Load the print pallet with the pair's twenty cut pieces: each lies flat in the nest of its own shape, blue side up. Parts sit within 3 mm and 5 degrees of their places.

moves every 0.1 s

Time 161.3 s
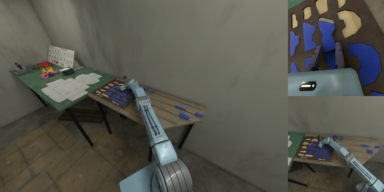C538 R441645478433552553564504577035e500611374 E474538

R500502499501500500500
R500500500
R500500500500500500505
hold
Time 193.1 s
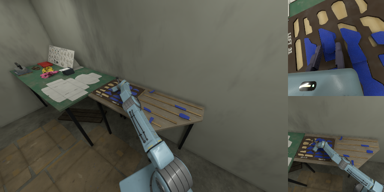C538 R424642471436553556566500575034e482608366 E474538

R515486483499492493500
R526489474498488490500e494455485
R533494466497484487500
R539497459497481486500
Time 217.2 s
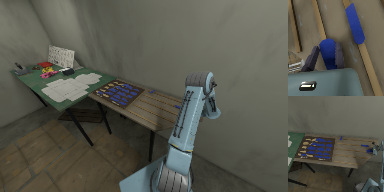C538 R583650387440564548563500578045e564554347 E474538

R500499500500500500497
R500500500500500500497
hold
R500499500
R500494500
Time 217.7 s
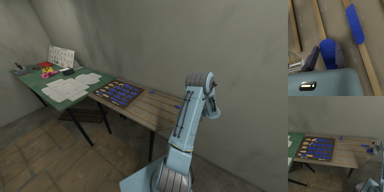C538 R583649387440564548563500578045e564554347 E474538

R499488501
R491482506
R481479513
R470484521
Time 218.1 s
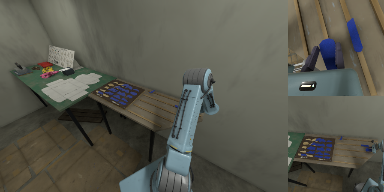C538 R577641391440564548563500578045e559550344 E474538

R461492527e466495506
R453497532
R449499534
R449499535
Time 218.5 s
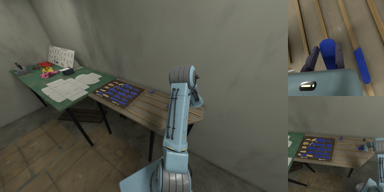C538 R557640405440564548563500578045e544548347 E474538

R449500535
R449500535
R449500535
R449500534
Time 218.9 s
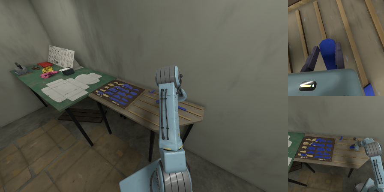C538 R535640420440564548563500578045e529550351 E474538

R449499534
R449499535500499500500
R448500536
R448500535501500501500
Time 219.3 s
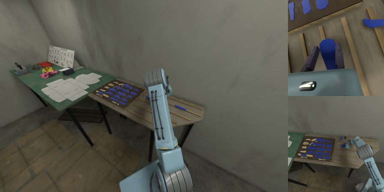C538 R515639433440564547562500578045e516555354 E474538

R449500534
R450500535e470522510
R449500536500500500500
R449501535
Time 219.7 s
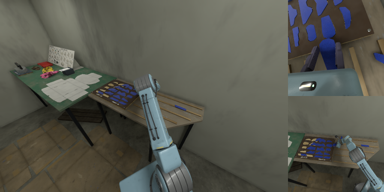C538 R492639448439563548562501578045e503564358 E474538

R450500535
R450500535
R450500534
R455502532
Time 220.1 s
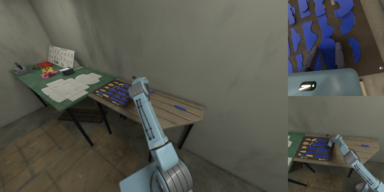C538 R467639465439564547562501578045e495579363 E474538

R462504527501499500500
R472506521
R482508514
R492505507
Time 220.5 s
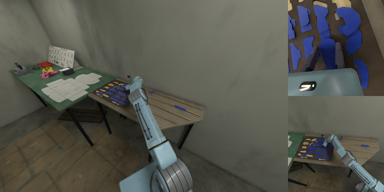C538 R456642472439563547561500579045e493594368 E474538

R499502503
hold
hold
R501504500
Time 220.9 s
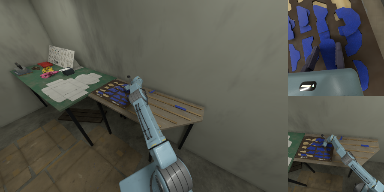C538 R456642473439563548561500579045e493595368 E474538

R501508500
R500509500
R500506500
R501504500
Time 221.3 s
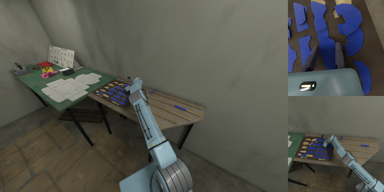C538 R456645473439563548561500579045e493596369 E474538

hold
hold
R500500500499500501505
hold
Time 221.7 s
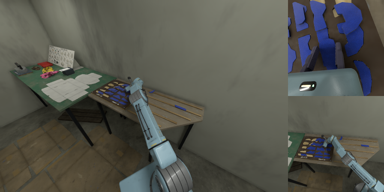C538 R456646473438563547561501579050e493596369 E474538

R500500501500500500500
hold
R500500500
R501500500
R501499501
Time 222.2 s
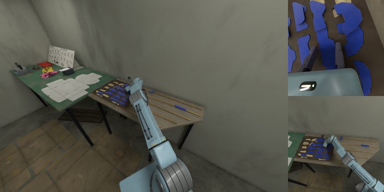C538 R456645473438563547561501579050e493597369 E474538

hold
hold
hold
R500494500
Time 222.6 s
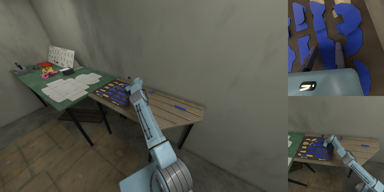C538 R456645473438563547561501579050e494597369 E474538

R500488500501500499477
R503483499504496494500
R508483498507491488500
R513482498512485480500
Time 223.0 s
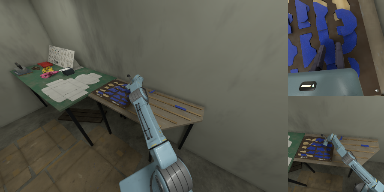C538 R459638473442567547553487584027e494593368 E474538

R516484497515480474500e497490496
R519487496516475470500e497492496
R521490495515473469500
R522494496514471468500
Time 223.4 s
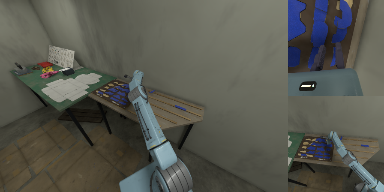C538 R466633471455577546513455588027e493589366 E474538

R522498496513470467500
R522501496511468467500
R522503495509468468500
R523506496507467468500
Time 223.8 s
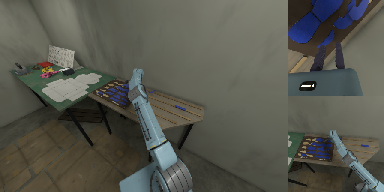C538 R477633469477587543443452566027e493586366 E474538

R522507495505467469500
R523507495502466469500
R522507495500465469500
R522507495499465470500
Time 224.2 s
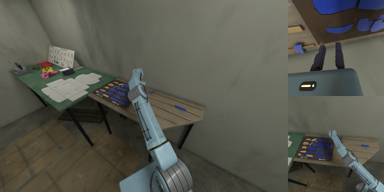C538 R485636467495591540406482530027e493587366 E474538

R522506495497465470500
R522505495494465471500
R522505495492465471500
R523503495490465471500e496506501
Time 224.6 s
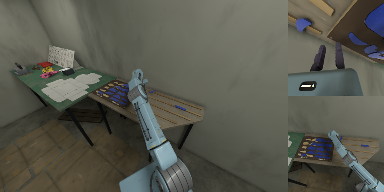C538 R497638465519592536409530470027e492587366 E474538

R522502495488465472500
R521503496486466473500
R522502495484466473500
R522501495482467473500
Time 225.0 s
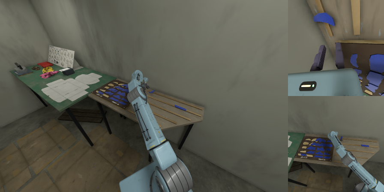C538 R505639463537588531447547429027e492590366 E474538

R522500495481467474500
R522500495478468474500
R521499495477470475500
R519503496478473478500
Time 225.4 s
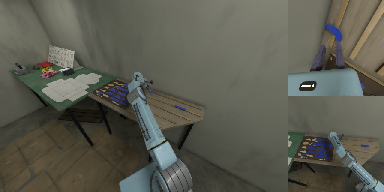C538 R515639461558577527510525404027e491591367 E474538

R517506496479478482500
R513509497484484486500
R509509499489490490500
R504505499494494495500
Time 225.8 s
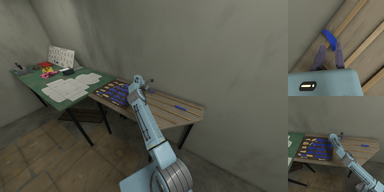C538 R520642460566571524533501405027e491594368 E474538

hold
hold
hold
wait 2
R500507500
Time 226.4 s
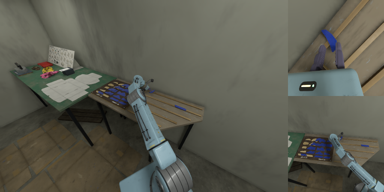C538 R521643460566571524534500406027e491594367 E474538

R500514500
R500515500500501500500
R500510500
R500506501
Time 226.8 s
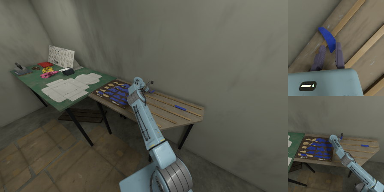C538 R521647460567571523533500406027e490597368 E474538

R500505501
hold
hold
R500500500500500500489
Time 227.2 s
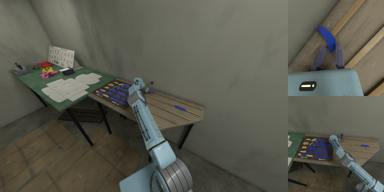C538 R520649460567571524533500406027e491598368 E474538

hold
hold
hold
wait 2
R500494499
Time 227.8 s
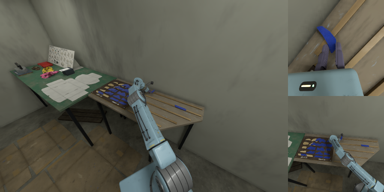C538 R520649460567571524534500406019e491598368 E474538

R500487500501501500500
R497479501505505504500
R495476502510510508500
R492481502516516513500e502489498
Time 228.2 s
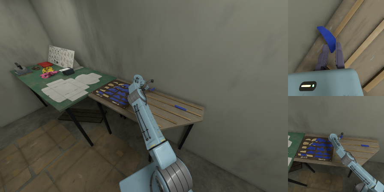C538 R519641461564573524526509404019e492594368 E474538

R489490504520522518500e502494499
R486493505522526521500
R485492505522529523500
R485492505521531524500
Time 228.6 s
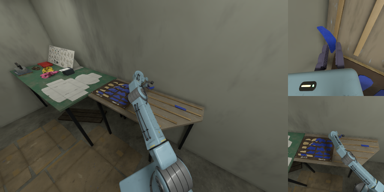C538 R514637462550582527482540410019e493591367 E474538

R485492505520532524500
R485491505517533524500
R485491505516533525500
R486491505514534525500
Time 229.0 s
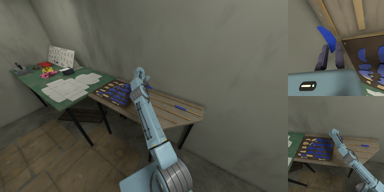C538 R507633464532590531429544445019e496588367 E474538

R484489505512535526500
R485490505510535526500
R485490505508535526500
R485489505507536527500
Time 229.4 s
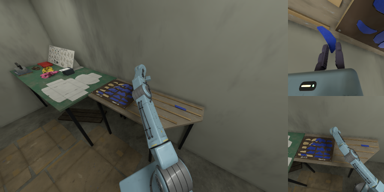C538 R501629467512593533401514497019e500587368 E474538

R485491505505535527500
R484493505503535527500
R485496505500535528500
R485500505498535528500
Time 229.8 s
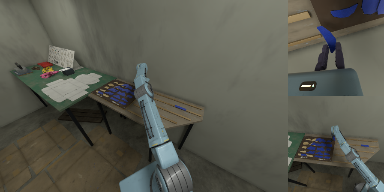C538 R495626468495593536412479542019e502586369 E474538

R485501505497535528500
R484505504495535528500
R486508504493534528500e498504501
R485511505491533528500
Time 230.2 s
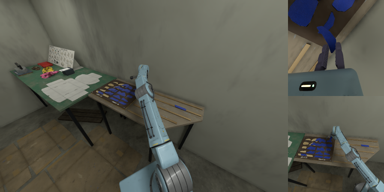C538 R488627470475589539460454579019e503587369 E474538

R485514505489532529500
R486514504487531529500
R486515505486530529500
R487516505486527526500
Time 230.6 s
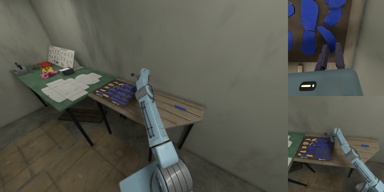C538 R481634472455580540527470591019e503590371 E474538

R489515503487523523500
R492516502490517517500
R495515502493510511500
R498510501496505506500
